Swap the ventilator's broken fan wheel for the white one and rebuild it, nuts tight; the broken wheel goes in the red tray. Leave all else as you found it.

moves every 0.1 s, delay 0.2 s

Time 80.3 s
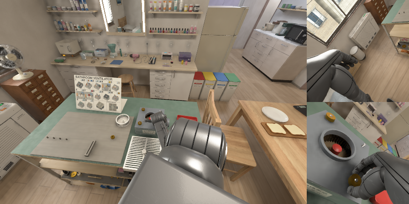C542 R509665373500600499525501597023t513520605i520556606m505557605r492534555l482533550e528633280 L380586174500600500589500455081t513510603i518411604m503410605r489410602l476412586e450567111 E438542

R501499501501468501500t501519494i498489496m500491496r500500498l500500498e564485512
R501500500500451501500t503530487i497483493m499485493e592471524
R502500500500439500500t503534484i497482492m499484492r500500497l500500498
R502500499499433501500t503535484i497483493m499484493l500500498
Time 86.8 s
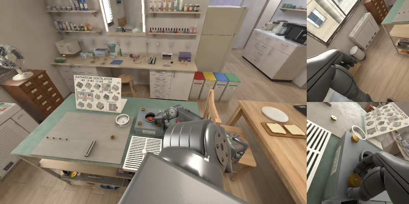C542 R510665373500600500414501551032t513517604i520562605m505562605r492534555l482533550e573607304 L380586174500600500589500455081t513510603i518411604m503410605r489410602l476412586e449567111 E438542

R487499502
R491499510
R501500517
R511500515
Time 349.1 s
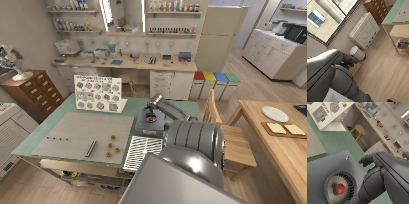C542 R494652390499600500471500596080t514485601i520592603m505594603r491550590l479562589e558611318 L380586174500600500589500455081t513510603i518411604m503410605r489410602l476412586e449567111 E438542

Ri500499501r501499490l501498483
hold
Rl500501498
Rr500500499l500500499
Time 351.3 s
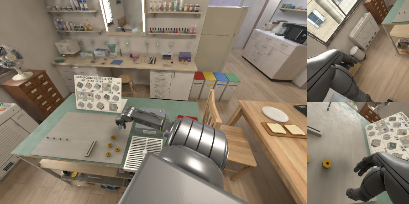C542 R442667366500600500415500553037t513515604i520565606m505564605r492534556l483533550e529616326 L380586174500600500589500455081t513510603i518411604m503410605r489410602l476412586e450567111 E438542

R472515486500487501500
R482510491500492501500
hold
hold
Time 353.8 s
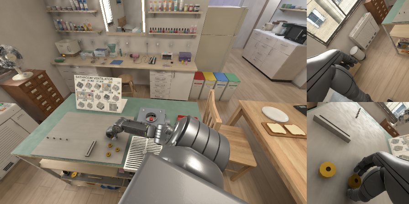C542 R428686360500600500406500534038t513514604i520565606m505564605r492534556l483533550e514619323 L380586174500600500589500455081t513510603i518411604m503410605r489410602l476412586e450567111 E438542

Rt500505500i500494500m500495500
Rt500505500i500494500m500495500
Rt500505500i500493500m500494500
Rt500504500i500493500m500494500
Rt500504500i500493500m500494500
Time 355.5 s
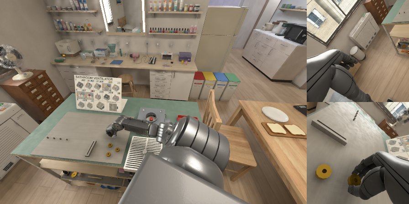C542 R430679361500600500406500535019t513522604i520554606m505553605r492533551l483533546e520617325 L381586174500600500589500455081t513510603i518411604m503410605r489410602l476412586e450567111 E438542

R549463525499510500500t503530488i498482494m500487494r500501498l500501499
R552463527499511500500
R553465528500511500500l500501499
R555471528500511499500i496483493r499501499
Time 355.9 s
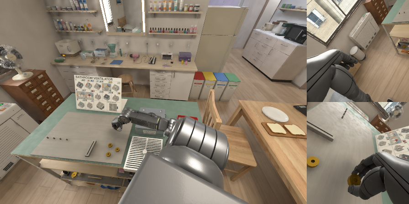C542 R444667368499600500411499545018t512522604i521553606m505553605r492534549l482533544e535612329 L380586174500600500589500455081t513510603i518411604m503410605r489410602l476412586e450567111 E438542

R558479530500511499500
R560487531500511499500
R561492532500511500500t506530487r500501499l500501499
R562495532500511500500e532483495
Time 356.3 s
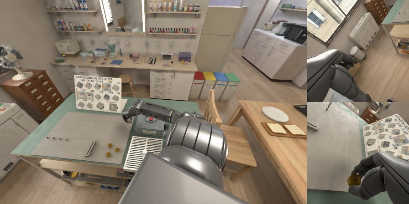C542 R459659376500600500416500554018t511522604i521553606m505553605r491535548l482534543e546606331 L380586174500600500589500455081t513510603i518411604m503410605r489410602l476412586e450567111 E438542

R562497532500511500500
R562498532500511499500
R562498532500512499500
R562497532500512499500
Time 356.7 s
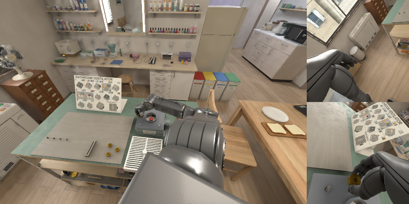C542 R478656387499600500423499564018t513522604i521554606m505553605r491536547l482535542e557600330 L380586174500600500589500454081t513510603i518411604m503410605r489410602l476412586e449567111 E438542

R561498531500511499500
R556498529500510499500
R550498525501509499500
R539498520501507500500
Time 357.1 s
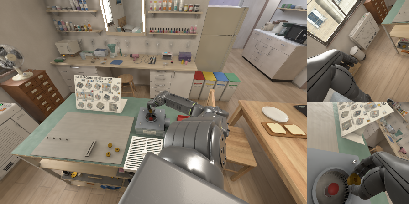C542 R498656398500600499432500573018t513522604i521554606m505553605r491536547l482535542e564596328 L380586174500600500589500454081t513510603i518411604m503410605r489410602l476412586e449567111 E438542

R529499514501505500500
R517499508500503500500
R509500503500502499500
Rt503522493i497485495m500491497r500501500
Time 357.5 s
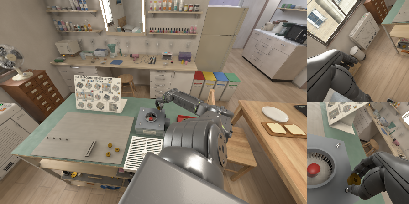C542 R511655405499600500438500579018t513522604i521554606m505553605r491536547l482535542e566594327 L380586174500600500589500455081t513510603i518411604m503410605r489410602l476412586e449567111 E438542

R501499500t503521493
hold
Ri498486495
hold
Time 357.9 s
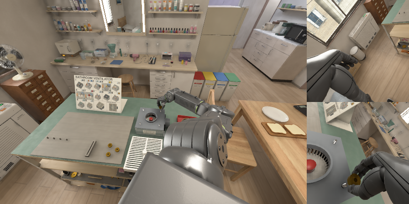C542 R514656406500600500439500580019t513522604i520554606m506553606r492536547l482535542e566594327 L380586174500600500589500455081t513510603i518411604m503410605r489410602l476412586e449567111 E438542

R500501499
R501506500
R501512500
R501514500
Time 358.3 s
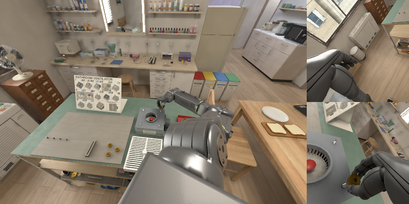C542 R513656406500600500440500580019t514522604i520554606m506553606r492536547l482535542e566594327 L380586174500600500589500455081t513510603i518411604m503410605r489410602l476412586e449567111 E438542

R501514500
R501511499
R501509499
R500507499
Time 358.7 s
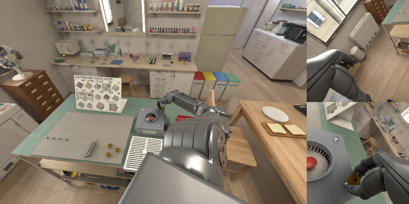C542 R514660406500600500439500580019t514522604i520554606m506553606r492536547l482535542e565595327 L380586174500600500589500455081t513510603i518411604m503410605r489410602l476412586e449567111 E438542

R501506499
R501504499
hold
hold
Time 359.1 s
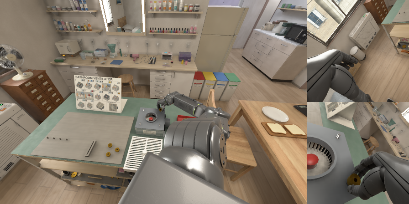C542 R514663406500600500439500580019t514522604i520554606m506553606r492536547l482535542e564597327 L380586174500600500589500455081t513510603i518411604m503410605r489410602l476412586e449567111 E438542

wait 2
Rt501522493
R500500499
R500502499
R500503500
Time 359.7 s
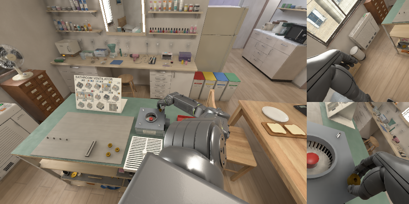C542 R514663406500600500440500580019t513522604i520554606m506553606r492536547l482535542e564597327 L380586174500600500589500455081t513510603i518411604m503410605r489410602l476412586e449567111 E438542

R501504500
R501504499500504500500
R501502499500512500500
R501501499500525500500
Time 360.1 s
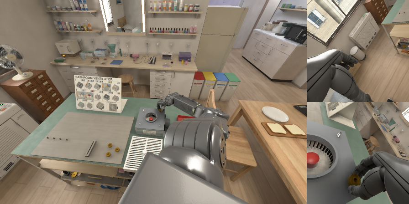C542 R514664406500600500440500580019t512521604i520553606m506553606r492536547l482535542e563597327 L380586174500600500589500455081t513510603i518411604m503410605r489410602l476412586e449567111 E438542

R501500498500541500500t504525491i498485494m499490495
R501500499500554500500t505528490i497484494m499488495
R502500499501562500500t506530488i497482493m499486493
R501499499502555500500
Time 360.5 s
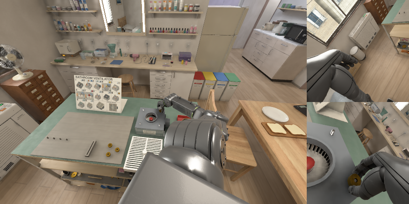C542 R514665406500600499466501594019t511522604i521553606m505554605r492536547l482535542e561604323 L380586174500600500589500455081t513510603i518411604m503410605r489410602l476412586e449567111 E438542

R501499499502536499500
Rt506530488m499487494
hold
Rt507527490i495485494m499488495
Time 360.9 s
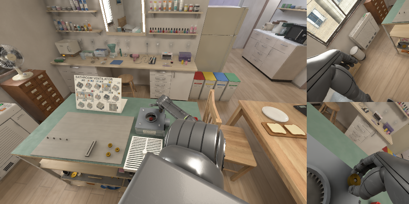C542 R514665406500600500517500599018t511522604i523552606m506553605r492536547l482535542e553612320 L380586174500600500589500455081t513510603i518411604m503410605r489410602l476412586e450567111 E438542

Rt507522492i495487495m499491496
R500500499t505517495i497490496m499493497
R500499499t500506499i500496499m500498499
Rt498500500i502499500m501500500
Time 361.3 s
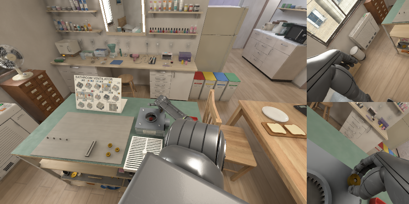C542 R514665406500600500522500598019t513522605i521553606m505553605r492536547l482535542e551613320 L380586174500600500589500455081t513510603i518411604m503410605r489410602l476412586e449567111 E438542

R503498498t498499500i501500500m501501500
R507499499t499499500i501501500m500502500
R511499504t499498500i500502500m500502500
R512499509t500495499i500506499m500505499r500499501l500500501
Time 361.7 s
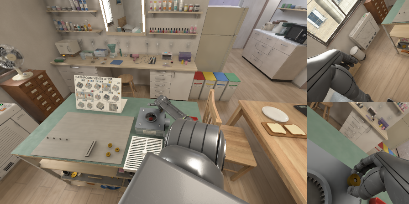C542 R514665406500600500522500598022t512520605i523555606m506555606r492536547l482535542e551613320 L380586174500600500589500455081t513510603i518411604m503410605r489410602l476412586e449567111 E438542

R504499510t500495500i498508499m500506500r500500503l500499503
R493499508t501497500i498506500r500499504l500498505
R484500507t502500500i498502500r500497504l500499503
R480500506t504503500m499501500r500498504
